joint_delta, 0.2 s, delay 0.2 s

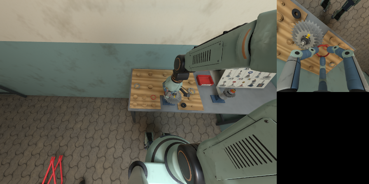R joints -5 3 133 0 37 -91, 314 33 979, -1 1 -100, -11 99 1, 28, tips 0 -21 146, 19 10 146, -20 11 146. Torso joints 277. Base. Camera 36 213 1507, 46 2 -89, 4 -100 0

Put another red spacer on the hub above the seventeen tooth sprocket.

R599552474512479392485t500503499i494497498m506497497 B500500500
